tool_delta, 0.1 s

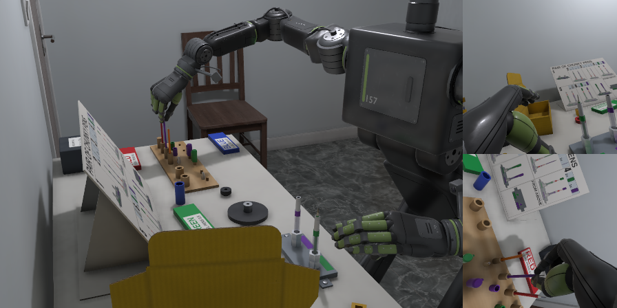R -205 460 1331, -25 94 22, -66 0 -75, 0, tips 15 38 125, 16 55 126, 7 44 67, -10 41 60, -20 40 55. L 219 478 698, -72 61 32, 69 66 30, 96, tips 15 12 123, 21 -106 124, 4 -106 125, -13 -107 122, -28 -104 102. Base. Camera 600, 0 40 92, 100 1 0

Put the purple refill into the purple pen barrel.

R485500455500500499500t501507498i501494498m500500500r500500499l500500500 L500500500 B500500500
